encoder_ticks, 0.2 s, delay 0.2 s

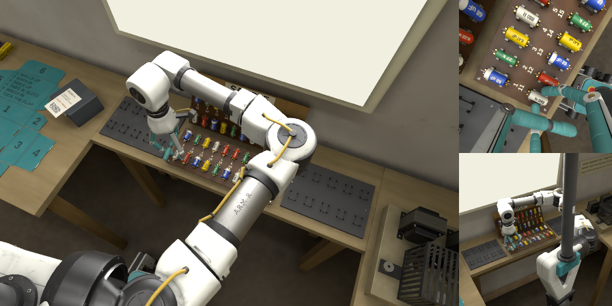R joints 97 30 -90 100 -90 95 81, 488 -47 26, -6 -9 -99, -98 19 4, 46, tips 0 53 154, 15 9 199, -16 9 200. Torso joints 247. Base. Camera 95 -335 873, 45 13 -88, 24 -97 -2
3150,2384,1018,3180,1026,3132,2966,46,0,53,154,15,9,199,-16,9,200,247,0,0,2048

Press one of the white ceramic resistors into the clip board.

3154,2418,1038,3218,1024,3109,2970,46,0,53,154,15,9,200,-16,9,200,247,0,0,2048
